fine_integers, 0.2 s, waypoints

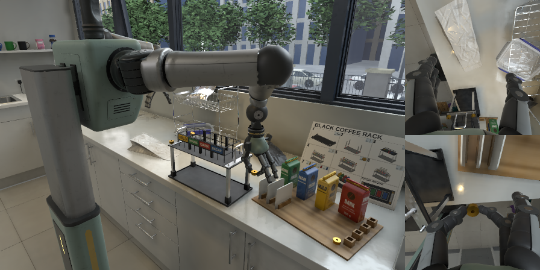R 437 -386 188, 0 -2 -100, 2 -100 2, 18, tips 0 -18 144, 23 79 145, 0 17 146, -23 79 145. L 575 415 310, 0 0 -100, 98 -20 0, 126, tips 0 76 145, 23 -74 147, 0 -74 147, -23 -74 147. Base. Camera -325 -874 661, 66 67 -34, 71 -71 -2
43749,-38616,18778,31250,237,42,1761,0,-1809,14439,2303,7917,14490,0,1722,14601,-2303,7920,14487,57530,41538,31010,-24289,-19882,58,12610,0,7572,14487,2303,-7404,14655,0,-7405,14655,-2303,-7405,14655,0,0,0

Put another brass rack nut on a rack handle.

42704,-34491,21214,31201,2553,-89,281,0,-547,13963,2303,7980,14453,0,-163,13821,-2303,7984,14449,57531,41517,31010,-24293,-19883,54,12610,0,7573,14487,2303,-7404,14655,0,-7405,14655,-2303,-7405,14655,-2,-8,1
